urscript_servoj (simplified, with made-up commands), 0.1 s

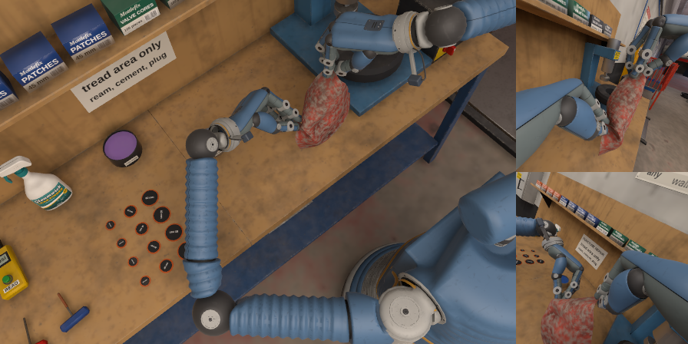R joints 141 31 84 107 91 61 -121, 589 34 1229, 30 17 -94, 83 44 35, 0, tips 21 65 197, 37 78 199, 7 80 198, -22 81 194. L joints 89 56 116 95 -50 -67 15, 601 159 1080, -40 -61 -69, -77 63 -11, 0, tips 25 -66 198, 38 -87 202, 8 -79 199, -22 -80 194. Torso joints 61. Camera 55 566 2170, 40 -19 -90, -60 -80 -9
right: servoj([2.4606, 0.5475, 1.4740, 1.8717, 1.5911, 1.0610, -2.1138])
right: rq_move(255)
right: set_thumb([0.021, 0.065, 0.197])
right: set_index([0.037, 0.078, 0.199])
right: set_middle([0.007, 0.080, 0.198])
right: set_ring([-0.022, 0.081, 0.194])
left: servoj([1.5522, 0.9693, 2.0278, 1.6632, -0.8743, -1.1632, 0.2674])
left: rq_move(255)
left: set_thumb([0.025, -0.066, 0.198])
left: set_index([0.038, -0.087, 0.202])
left: set_middle([0.008, -0.079, 0.199])
left: set_ring([-0.022, -0.080, 0.194])
set_torso([0.061])

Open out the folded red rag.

right: servoj([2.4913, 0.5619, 1.4446, 1.9515, 1.5111, 1.0754, -1.9688])
right: set_thumb([0.029, 0.089, 0.189])
right: set_index([0.036, 0.066, 0.194])
right: set_middle([0.008, 0.075, 0.197])
left: servoj([1.6426, 1.0743, 2.0057, 1.8262, -1.0308, -1.0645, 0.4175])
left: rq_move(254)
left: set_thumb([0.029, -0.093, 0.188])
left: set_index([0.036, -0.066, 0.194])
left: set_middle([0.008, -0.075, 0.197])
left: set_ring([-0.022, -0.081, 0.194])
